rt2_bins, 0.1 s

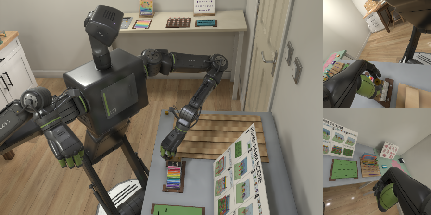R 301 -307 420, 0 0 -100, 100 0 0, 0, tips 21 44 80, 18 46 124, 6 44 74, -10 40 66, -22 38 60. L 247 107 71, 1 1 -100, 14 99 1, 21, tips 15 -29 124, 24 -64 125, 6 -66 125, -10 -41 59, -22 -40 53. Base. Camera 914 -488 1069, -59 51 -63, 69 72 -7

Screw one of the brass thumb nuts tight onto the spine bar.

0 128 128 128 128 128 128 255 128 128 128 128 128 128 128 128 128 128 128 128 128 128 128 128 128 128 129 129 129 200 128 128 128 128 128 128 128 128 128 127 128 128 128 128 129 128 128 128
